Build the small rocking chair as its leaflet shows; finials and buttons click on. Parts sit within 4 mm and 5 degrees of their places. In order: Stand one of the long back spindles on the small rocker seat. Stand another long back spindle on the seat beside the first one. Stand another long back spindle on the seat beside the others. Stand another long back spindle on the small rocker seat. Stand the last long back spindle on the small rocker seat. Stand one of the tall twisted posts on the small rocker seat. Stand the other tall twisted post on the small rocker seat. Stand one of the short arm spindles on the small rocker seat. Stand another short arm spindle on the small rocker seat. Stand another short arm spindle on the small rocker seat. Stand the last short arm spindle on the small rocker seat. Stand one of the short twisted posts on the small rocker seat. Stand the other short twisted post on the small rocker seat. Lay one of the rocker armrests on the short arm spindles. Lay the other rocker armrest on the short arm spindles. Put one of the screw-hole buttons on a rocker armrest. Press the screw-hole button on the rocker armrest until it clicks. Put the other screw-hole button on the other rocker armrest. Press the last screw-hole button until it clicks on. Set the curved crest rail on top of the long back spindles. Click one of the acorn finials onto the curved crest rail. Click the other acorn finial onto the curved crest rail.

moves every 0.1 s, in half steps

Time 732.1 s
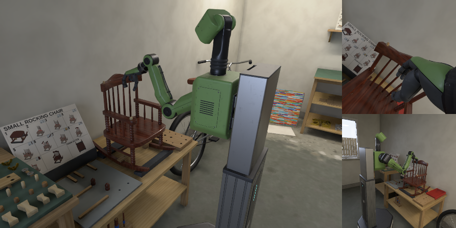C523 R442601578484598512412480543045t515517624i523577625m506577625r490540566e503617546

R527600462494494494500
R524598466494496494500
R522598469494496494500
R521594471494496494500
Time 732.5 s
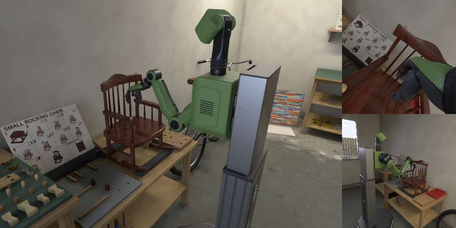C523 R447622571487599508410485541045t515517624i523577625m506577625r490540566e513632537

R518578476496496495500
R512556481498498496500
R506530490
hold
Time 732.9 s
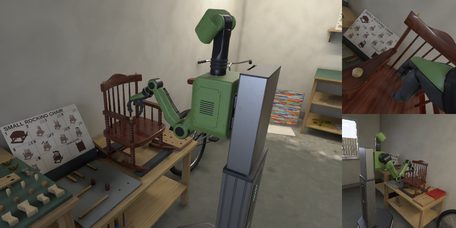C523 R449632567489599506409488540045t515517624i523577625m506577625r490540566e520639531

R500502500500500500500
hold
B499500499
B493500492
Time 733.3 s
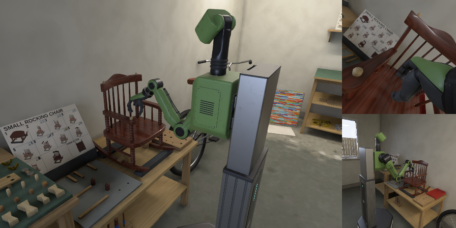C523 R450632567489599506409488540045t515517624i523577625m506577625r490540566e520639530

R501498498 B481500480
B467501466
R508494498 B454502453
B445503444
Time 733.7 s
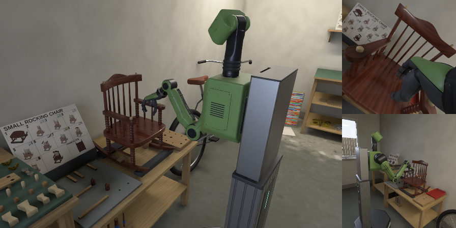C523 R475632571490599507414488550045t515517624i523577625m506577625r490540566e537639527

B440503439
B439503438
B440503439
B446503443
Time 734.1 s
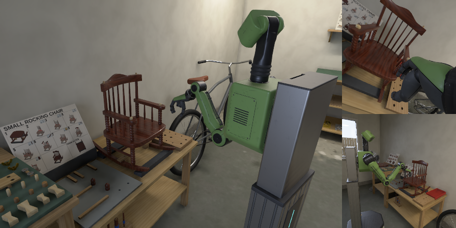C523 R516632568492599509425488565045t515517624i523577625m506577625r490540566e569639514

B455502453
B466501465
B479501479
R495502503 B491500493
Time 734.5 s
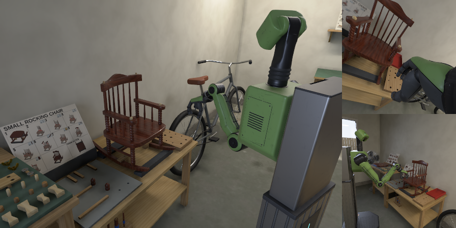C523 R536632564492599510431487572045t515517624i523577625m506577625r490540566e587639503

R495504503 B496500509
B493500524
R498500498 B487500539
B482500552
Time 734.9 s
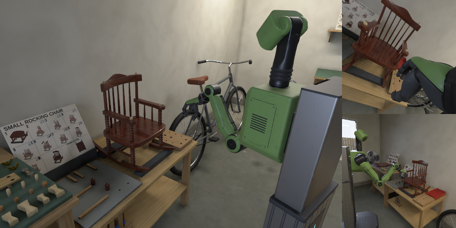C523 R529632558492599509427488567045t515517624i523577625m506577625r490540566e584639500

R501496496 B478499563
R498500499 B476499570
B475499574
R500500500500500500500 B474498575
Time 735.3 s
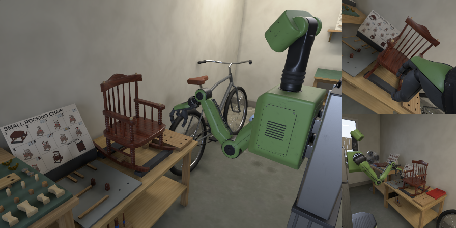C523 R510632531490599507414488549045t515517624i523577625m506577625r490540566e577639489

R500498500 B474498574
B477499567
R500500500 B480499558
B484499547
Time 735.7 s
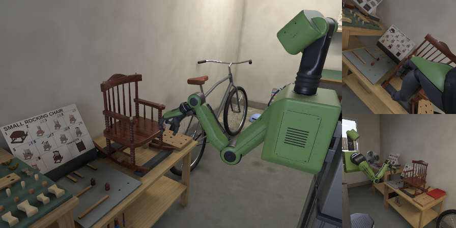C523 R500632508489599505407488534045t515517624i523577625m506577625r490540566e572639476

B488500533
R502500501 B494500518
B501500506
B511500503
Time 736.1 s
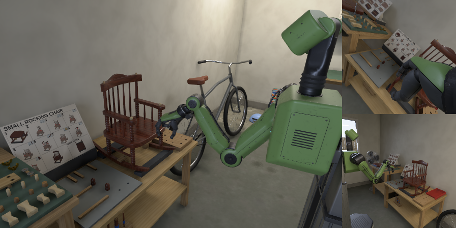C523 R496632499488599505405488527045t515517624i523577625m506577625r490540566e571639472

B522500507
B534500513
B544500517
B553501521
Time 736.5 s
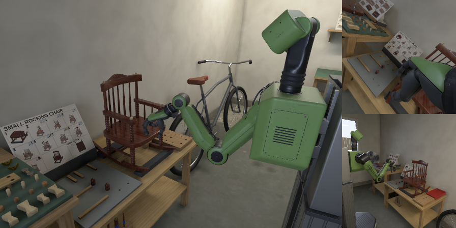C523 R478632500488599504404488523045t515517624i523577625m506577625r490540566e557639475

B560501525
B564501526
B566501528
B565502529
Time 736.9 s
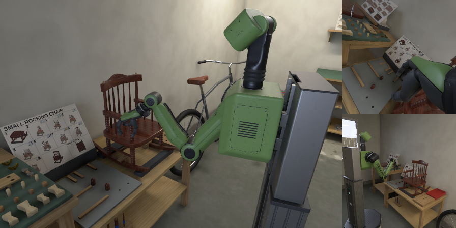C523 R450632499488599503402488516045t515517624i523577625m506577625r490540566e527639481

B563502528
B559501524
B552501520
B542501518
